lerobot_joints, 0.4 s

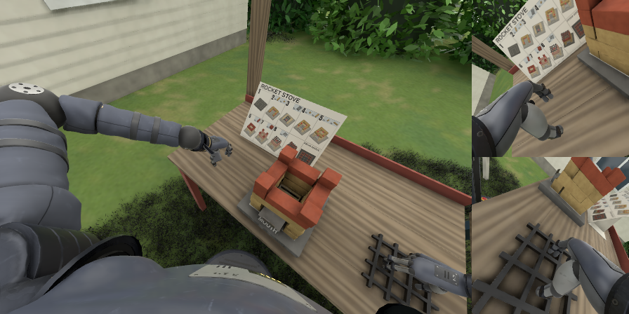R joints 97 105 -143 89 141 -47 -116, 236 -523 815, 1 -1 -100, 46 89 -1, 76, tips 15 1 125, 24 92 126, 6 92 126, -10 41 66, -22 39 59. L joints 96 49 -125 115 42 -36 63, 502 159 924, 0 0 -100, -86 51 1, 61, tips 15 -8 124, 23 -85 125, 6 -85 126, -10 -40 66, -22 -39 59. Torso joints 762. Base. Camera 123 16 1465, 59 12 -80, 21 -98 0
{"right_j1.pos": 96.7, "right_j2.pos": 104.6, "right_j3.pos": -143.3, "right_j4.pos": 88.7, "right_j5.pos": 141.3, "right_j6.pos": -46.9, "right_j7.pos": -115.8, "right_grip.pos": 80, "right_thumb_x.pos": 14.7, "right_thumb_y.pos": 0.9, "right_thumb_z.pos": 124.6, "right_index_x.pos": 24.0, "right_index_y.pos": 92.3, "right_index_z.pos": 125.6, "right_middle_x.pos": 6.0, "right_middle_y.pos": 92.5, "right_middle_z.pos": 125.7, "right_ring_x.pos": -9.6, "right_ring_y.pos": 40.8, "right_ring_z.pos": 65.9, "right_little_x.pos": -21.6, "right_little_y.pos": 38.7, "right_little_z.pos": 59.4, "left_j1.pos": 95.5, "left_j2.pos": 49.3, "left_j3.pos": -124.6, "left_j4.pos": 115.0, "left_j5.pos": 42.2, "left_j6.pos": -36.4, "left_j7.pos": 62.7, "left_grip.pos": 64, "left_thumb_x.pos": 15.2, "left_thumb_y.pos": -8.5, "left_thumb_z.pos": 124.4, "left_index_x.pos": 23.2, "left_index_y.pos": -84.7, "left_index_z.pos": 125.3, "left_middle_x.pos": 6.5, "left_middle_y.pos": -84.8, "left_middle_z.pos": 125.6, "left_ring_x.pos": -9.9, "left_ring_y.pos": -40.1, "left_ring_z.pos": 65.8, "left_little_x.pos": -21.6, "left_little_y.pos": -39.3, "left_little_z.pos": 59.2, "t1.pos": 761.7, "forward.pos": 0.0, "left.pos": 0.0, "turn_left.pos": 0.0}

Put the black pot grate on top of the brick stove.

{"right_j1.pos": 96.7, "right_j2.pos": 104.6, "right_j3.pos": -143.4, "right_j4.pos": 88.7, "right_j5.pos": 141.3, "right_j6.pos": -46.9, "right_j7.pos": -115.8, "right_grip.pos": 44, "right_thumb_x.pos": 14.8, "right_thumb_y.pos": 16.2, "right_thumb_z.pos": 124.7, "right_index_x.pos": 23.9, "right_index_y.pos": 75.4, "right_index_z.pos": 125.7, "right_middle_x.pos": 5.9, "right_middle_y.pos": 74.7, "right_middle_z.pos": 125.7, "right_ring_x.pos": -9.5, "right_ring_y.pos": 40.8, "right_ring_z.pos": 66.0, "right_little_x.pos": -21.5, "right_little_y.pos": 38.8, "right_little_z.pos": 59.4, "left_j1.pos": 95.5, "left_j2.pos": 49.3, "left_j3.pos": -124.5, "left_j4.pos": 115.0, "left_j5.pos": 42.2, "left_j6.pos": -36.4, "left_j7.pos": 62.7, "left_grip.pos": 64, "left_thumb_x.pos": 15.3, "left_thumb_y.pos": -8.3, "left_thumb_z.pos": 124.4, "left_index_x.pos": 23.2, "left_index_y.pos": -84.8, "left_index_z.pos": 125.3, "left_middle_x.pos": 6.5, "left_middle_y.pos": -84.8, "left_middle_z.pos": 125.6, "left_ring_x.pos": -9.9, "left_ring_y.pos": -40.0, "left_ring_z.pos": 65.8, "left_little_x.pos": -21.3, "left_little_y.pos": -39.3, "left_little_z.pos": 58.6, "t1.pos": 761.7, "forward.pos": 0.0, "left.pos": 0.0, "turn_left.pos": 0.0}
